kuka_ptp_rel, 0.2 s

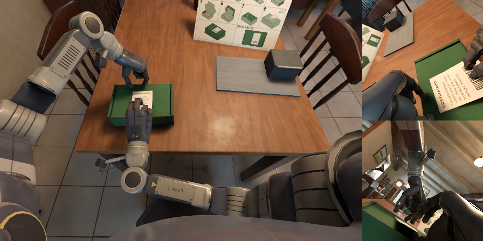R joints -69 10 0 85 -96 -76 86, 435 82 858, 86 -12 -50, 49 -7 87, 24, tips 15 25 124, 24 64 125, 6 65 125, -10 41 63, -22 40 58. L joints 22 70 -65 60 86 -85 -54, 558 84 849, -6 12 -99, -6 99 12, 20, tips 15 -22 125, 16 -69 125, 6 -44 74, -10 -40 66, -21 -39 60. Torso joints 494. Base. Head -9 60. Camera 97 -10 1338, 49 -8 -87, -16 -99 0

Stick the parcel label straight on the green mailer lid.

R: PTP_REL {A1 -0.38, A2 -2.85, A3 -0.50, A4 2.23, A5 -0.29, A6 -1.55, A7 0.54}
R: GRIP(25.2)
R: SET_ring({ring_x 0.1, ring_y -0.6, ring_z 1.9})
R: SET_little({little_x -0.5, little_y 0.1, little_z 1.4})
L: PTP_REL {A1 -0.17, A2 0.05, A3 0.00, A4 -0.31, A5 0.02, A6 0.02, A7 -0.11}
L: GRIP(25.4)
L: SET_index({index_x -0.4, index_y -0.9, index_z -0.5})
